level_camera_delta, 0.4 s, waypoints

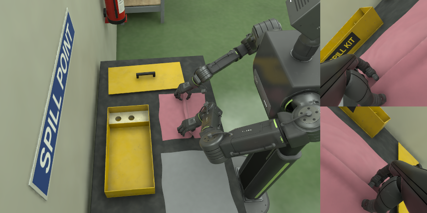R 134 1140 910, -1 100 0, -100 -1 -6, 28, tips 12 15 104, 18 48 103, 3 63 104, -10 56 102, -24 57 92. L 146 1139 702, -1 100 0, 100 1 5, 36, tips 12 -13 104, 18 -51 103, 3 -72 105, -10 -61 102, -23 -62 92. Base. Camera 1152, 0 80 60, 100 -1 0

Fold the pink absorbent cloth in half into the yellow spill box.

R499501499500501500495t501501501i500498502m500494501r500493500l500492500 L498501500499499501479t501486499i500506500m500508500r500506500l500506500 B500501500
